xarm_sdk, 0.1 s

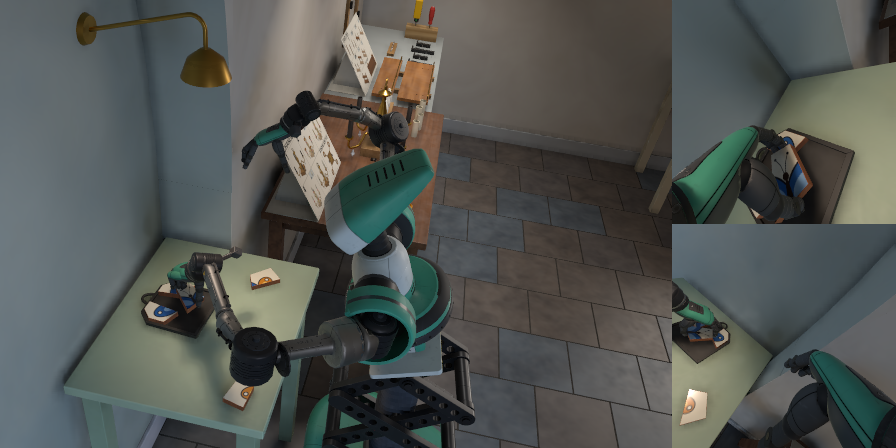R 434 -258 331, -1 0 -100, 100 0 -1, 96, tips 15 -12 123, 21 106 124, 4 106 125, -13 107 122, -28 104 102. L 587 4 57, 2 -2 -100, -73 68 -3, 70, tips 15 -5 125, 24 -90 126, 6 -92 125, -10 -42 56, -22 -42 51. Base. Camera 186 1294 1294, 2 -81 -59, -99 -9 10
right.set_servo_cartesian([434.2, -257.6, 331.0, -179.5, -0.1, 90.0])
right.set_gripper_position(850)
right.move_thumb(15.0, -12.0, 123.1)
right.move_index(21.1, 105.7, 124.2)
right.move_middle(4.0, 106.3, 125.3)
right.move_ring(-12.5, 106.7, 121.6)
right.move_little(-28.1, 104.4, 102.2)
left.set_servo_cartesian([587.0, 4.2, 57.4, -178.4, 0.2, -133.0])
left.set_gripper_position(624)
left.move_thumb(14.6, -5.3, 124.5)
left.move_index(23.5, -90.0, 125.6)
left.move_middle(6.0, -91.5, 125.2)
left.move_ring(-9.7, -42.5, 56.3)
left.move_little(-21.9, -41.6, 50.6)
base.move(0.0, 0.0, 0.0)

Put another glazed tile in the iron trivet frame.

right.set_servo_cartesian([434.2, -257.8, 330.7, -179.5, -0.1, 90.0])
left.set_servo_cartesian([618.2, 2.1, 54.0, -178.0, 0.6, -115.0])
left.set_gripper_position(496)
left.move_thumb(17.0, -38.4, 120.0)
left.move_index(22.6, -73.3, 125.5)
left.move_middle(5.5, -73.7, 123.1)
left.move_ring(-9.9, -41.9, 56.7)
left.move_little(-21.2, -40.8, 51.0)
